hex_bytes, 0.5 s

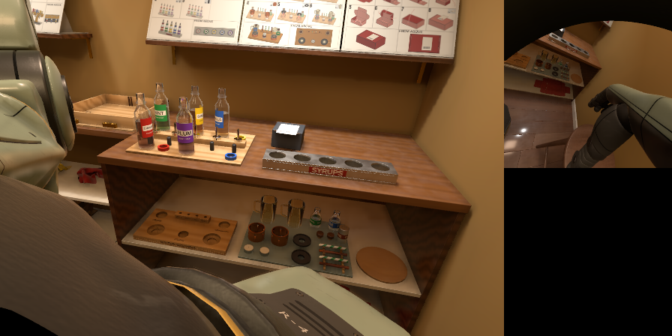R 20 227 82, 0 100 0, 69 0 72, 115, tips 19 -13 148, 27 125 149, 5 126 150, -16 126 145. Base. Camera 439, 2 45 89, 100 -4 0

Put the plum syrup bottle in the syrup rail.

800800800800800800000800800800800800800800800800800800800A7C800800
